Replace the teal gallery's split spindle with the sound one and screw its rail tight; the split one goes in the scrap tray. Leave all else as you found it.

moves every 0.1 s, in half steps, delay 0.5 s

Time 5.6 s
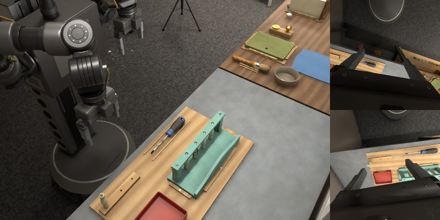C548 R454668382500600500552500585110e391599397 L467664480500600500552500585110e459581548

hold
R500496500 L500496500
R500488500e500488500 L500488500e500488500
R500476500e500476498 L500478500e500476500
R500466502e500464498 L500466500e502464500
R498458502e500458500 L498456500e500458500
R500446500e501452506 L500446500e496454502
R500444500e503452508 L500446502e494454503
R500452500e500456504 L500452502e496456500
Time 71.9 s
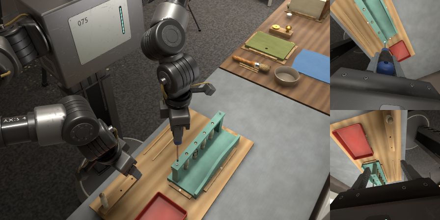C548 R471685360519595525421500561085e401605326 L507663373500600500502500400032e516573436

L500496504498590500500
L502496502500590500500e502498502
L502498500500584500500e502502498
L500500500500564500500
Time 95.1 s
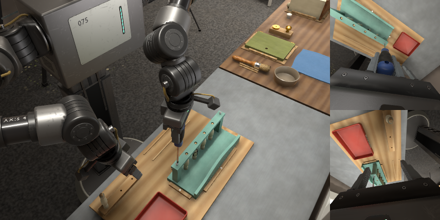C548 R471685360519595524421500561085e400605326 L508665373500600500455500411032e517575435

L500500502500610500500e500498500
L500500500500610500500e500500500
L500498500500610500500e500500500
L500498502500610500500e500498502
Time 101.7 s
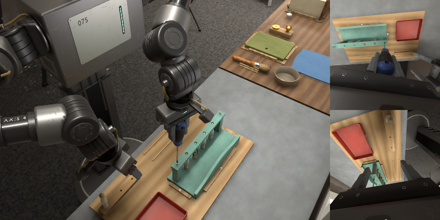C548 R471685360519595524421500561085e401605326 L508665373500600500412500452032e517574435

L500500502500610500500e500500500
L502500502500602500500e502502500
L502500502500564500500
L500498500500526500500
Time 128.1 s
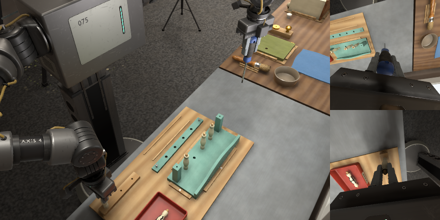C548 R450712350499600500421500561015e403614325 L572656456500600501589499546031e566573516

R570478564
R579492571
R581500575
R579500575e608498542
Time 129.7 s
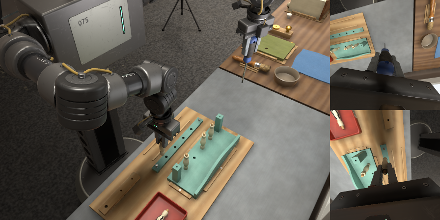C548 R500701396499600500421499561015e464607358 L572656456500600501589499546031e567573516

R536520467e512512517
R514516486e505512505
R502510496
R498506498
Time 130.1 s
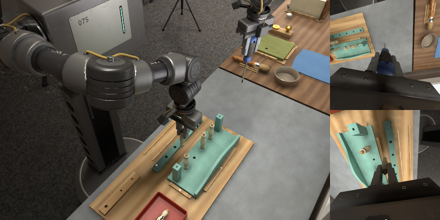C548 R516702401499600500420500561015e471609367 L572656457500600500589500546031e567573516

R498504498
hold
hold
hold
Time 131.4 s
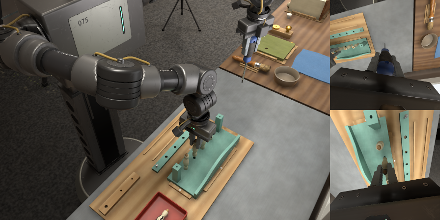C548 R524708395500600500420500561015e474613370 L572656456500600501589499546031e566573516

R500510500
R500508500
hold
R500500500
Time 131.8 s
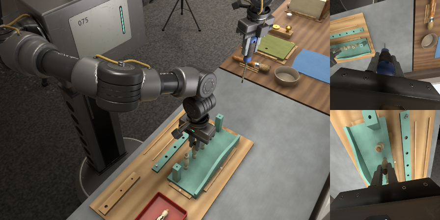C548 R524710394500600500421500561015e474615370 L572656456500600501589499546031e566573516

hold
hold
R498500500
hold
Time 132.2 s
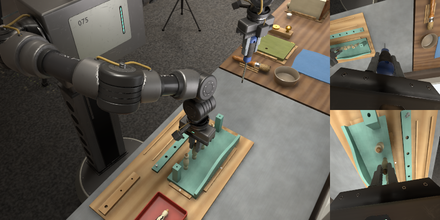C548 R524712394500600500421500561015e474616370 L572656456500600501589499546031e566573516

hold
R500500500500500500527
hold
R498500500
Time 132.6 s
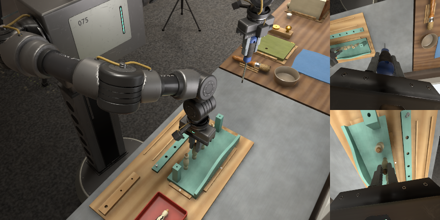C548 R524712394500600500421500561015e474616371 L572656456500600501589500546031e566573516

hold
hold
hold
hold
R500490500
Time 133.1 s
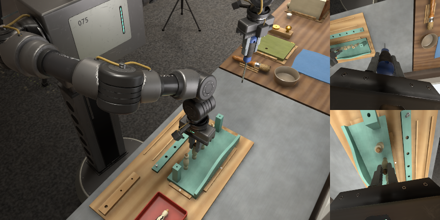C548 R524712394500600500421500561015e474616370 L572656456500600501589499546031e566573516

R500474500
R495454507
R488436518502500502500
R472444540
R455472566
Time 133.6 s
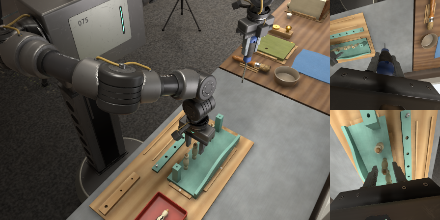C548 R524712394500600500421500561042e474616370 L572656456500600501589499546031e566573516

R447510577
R452540572e512524513
R466566550
R483586524
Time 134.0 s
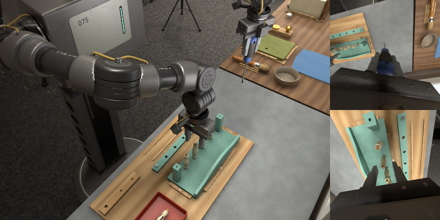C548 R522701397500600500421500561042e472608369 L572656456500600501589500546031e566573516

R495580507
R498560500
R500532500
hold
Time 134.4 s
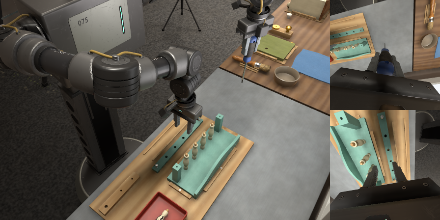C548 R512705412500600500421500561042e474613371 L572656456500600500589499546031e566573516

hold
hold
R500500498
R500506498
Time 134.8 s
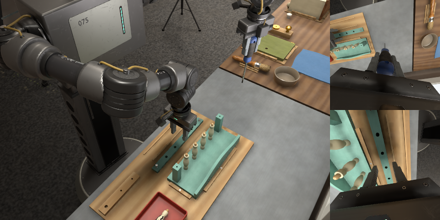C548 R511720413499600501421499561042e475623372 L572656456500600501589499546031e566573516

R500516500
R500526500500498498500
R502534498
R502534498
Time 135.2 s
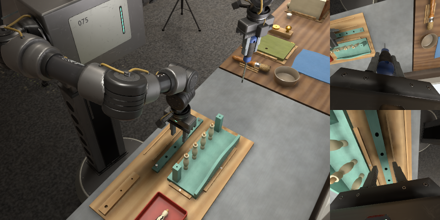C548 R511720413499600501421499561042e475623372 L572656456500600500589499546031e566573516

R500530500
R500520500
R498512500
R498506500
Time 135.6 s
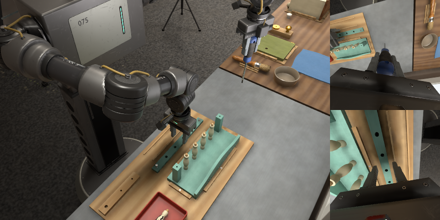C548 R511724413500600501420500561042e475627373 L572656456500600501589499546031e566573516

hold
hold
R500500500498500500460
R500500500498500500460
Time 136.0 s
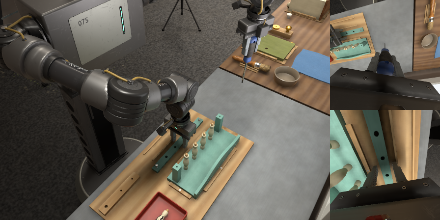C548 R512729413500600501420500561042e476630374 L572656456500600501589499546031e566573516

R500498500500500500460
hold
R500500500500500500473
hold
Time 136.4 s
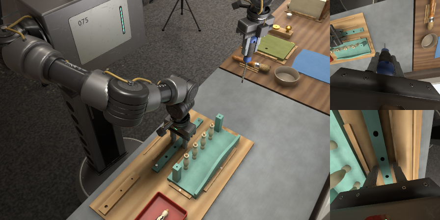C548 R511730413500600501420500561042e476631374 L572656456500600501589499546031e566573516

hold
hold
hold
hold
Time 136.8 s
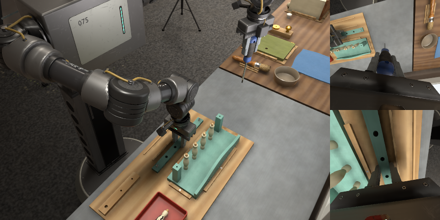C548 R511730413500600500420500561025e476631374 L572656456500600501589500546031e566573516

R498494500
R498484500
R500460500
R500434500e499450492
R500408498e497428488
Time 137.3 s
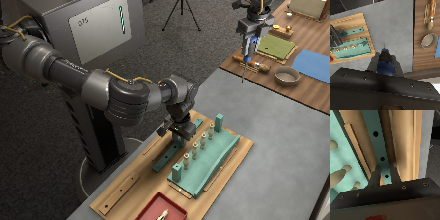C548 R511730413500600500420500561025e476631374 L572656456500600501589499546031e566573516

R500394498e493418489
R507390493e491422493
R520402484e490418499
R548438460e497440510
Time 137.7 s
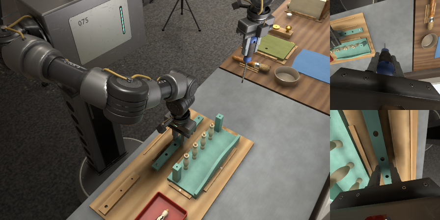C548 R511722413500600500420500561025e476625373 L572656456500600501589500546031e566573516

R572476443
R572506443
R557520455500502498500
R531522474
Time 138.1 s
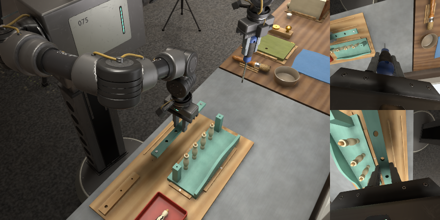C548 R513701411500600500420500561025e474608371 L572656456500600501589499546031e566573516

R509518493
R498510500
hold
hold
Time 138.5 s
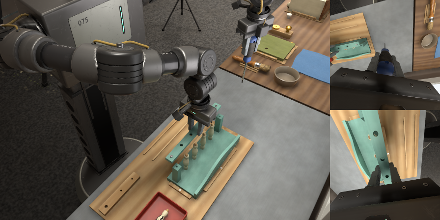C548 R527699401499600500421499561025e476607375 L572657456500600501589500546031e566573516

hold
R500502500
R500502502
R500504502500498500500
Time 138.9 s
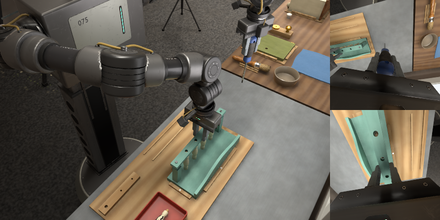C548 R528702400500600500421500561025e476609376 L572656456500600501589499546031e567573516

R500508502
R500512500
R500512500
R500512500
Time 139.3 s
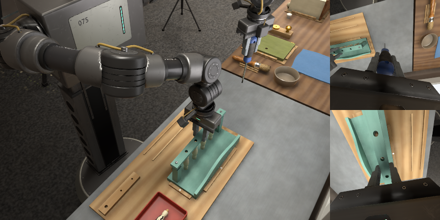C548 R528702400500600500421500561025e476609376 L572656456500600501589500546031e567573516

R500510500
R500508500
R500506500
hold
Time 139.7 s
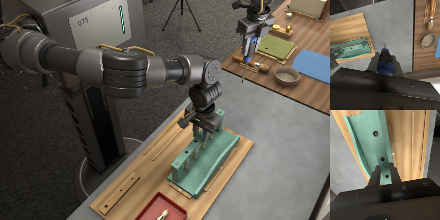C548 R528704400500600500421500561025e477611376 L572656456500600501589500546031e567573516

R500500500
hold
hold
hold
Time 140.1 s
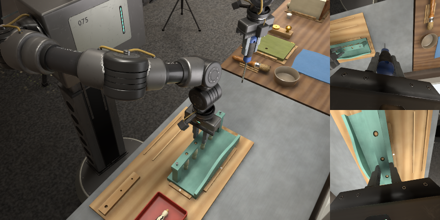C548 R529706400500600500420500561025e477612376 L572656456500600501589499546031e567573516

hold
hold
R500500500500500500519
hold
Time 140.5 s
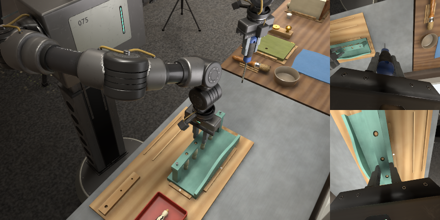C548 R529706400500600500420500561025e477612376 L572656456500600501589500546031e567573516

hold
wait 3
R498498500500500500540
R498488500
R500474500
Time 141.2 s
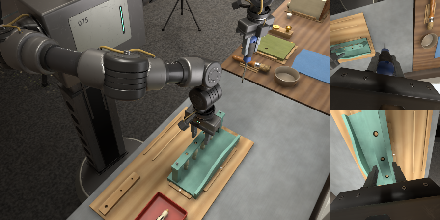C548 R529706400500600500420500561044e477612376 L572656456500600501589499546031e566573516

R498456500
R494446503502500500500
R489448509507500495500
R486456514515500488500 L496498497
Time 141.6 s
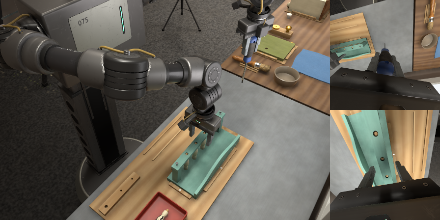C548 R528706400500600500420500561065e477612376 L572656456500600501589499546031e566573516

R482466516522500483500 L488500485500502500500
R482470516528500481500 L476500469
R480474518530500478500 L457502445500504500500
R476476521530500478500 L441504424500506500500
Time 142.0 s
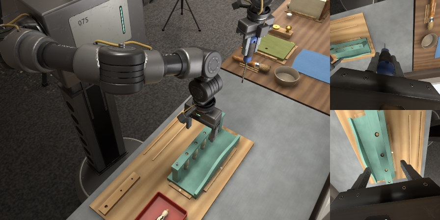C548 R528695401502600502420500561084e475605374 L572656456500600500589500546031e567573516

R474476521530500478500 L432506415500508500500e484486413
R476474521530500478500 L430504416498510500500e479488412
R477474523530500478500 L432504419498508500500e478494416
R477474525530500478500e435536447 L443508430498506502500e479500424
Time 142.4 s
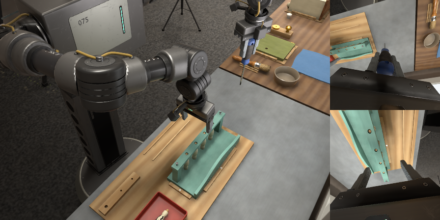C548 R524688405515597520421500561084e464606358 L567657450500600500590500544031e566572510

R479474523528500479500 L469512457
R478474519526500481500 L490514485
R484480516518500486500 L500510500
R489486511513500490500 L502506504
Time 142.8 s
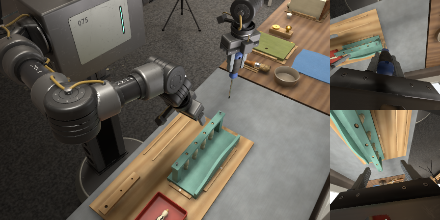C548 R519683409530587539421500561084e450613344 L553658432501600500592499539031e562570491

hold
hold
R500500500
hold
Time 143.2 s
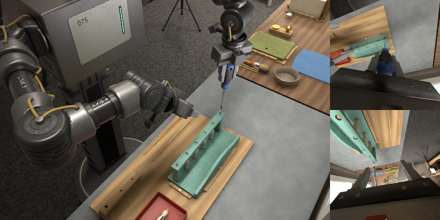C548 R515679413540575552421500561084e441618337 L549660427500600500593500538031e561571485

L500502502
L496510502500492498500
R500500500 L494520501502484498500
L498518500502480500500
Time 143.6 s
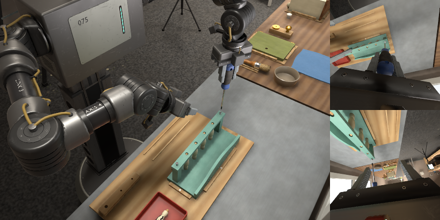C548 R514677414542572555421500561084e437621335 L549661427500600500593500538031e561571485

L500514500500480500500
L500514502
L498516502500506500500
L500510502500548500500
L502506500500586500500e494492499
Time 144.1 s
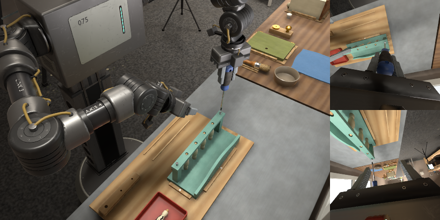C548 R514677414542572555421500561084e437621335 L548664427501600501590499544031e562573483

L502506502500604500500
L502506498502608500500
L502506498502610500500e491490493
L502506498502610500500
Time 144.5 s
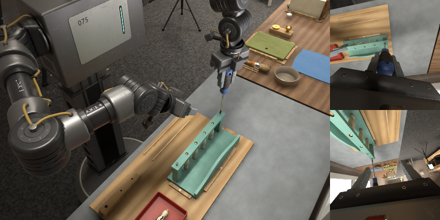C548 R514677414542572555421500561084e437621335 L549666427501600500587499548031e563575483

L502506498500610500500e492488497
L502506498500610500500
L502506498500610500500e500502498
L502506498500610500500
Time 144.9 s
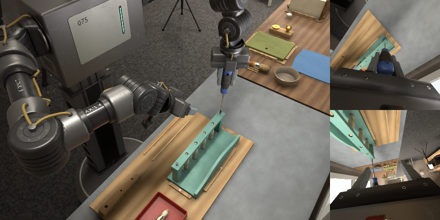C548 R514677414542572555421500561084e437622335 L549666427501600500596499473031e561572483

L503506496500610502500
L500506496500610500500
L500506498498610500500
L500506498498610500500e508512501
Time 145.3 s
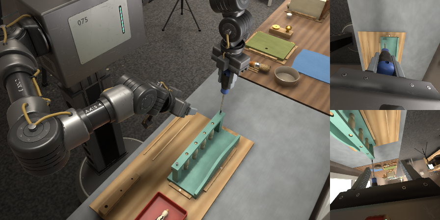C548 R514677414542572555421500561084e437621335 L549666427501600500556500417031e560570482

L498506496500610500500
L498506496500608500500
L500506500498610502500
L500506500498610502500e509510505
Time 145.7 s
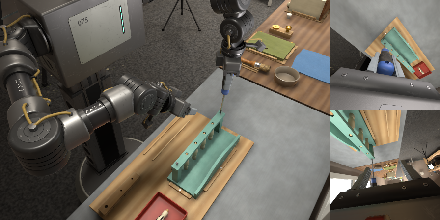C548 R514677414542572555421500561084e437622335 L549666426500600501482501402031e559570482

L500506500498610502500
L496506498500608500500
L496506500500610500500
L496506500500610500500e506508501
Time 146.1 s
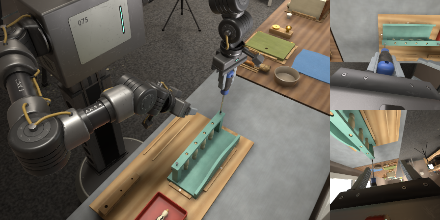C548 R514677414542572555421500561084e437621335 L549666426501600501417501444031e559570481

L498506502500610502500
L500506502500612502500
L500506504500610502500
L502506502500610502500e504508502
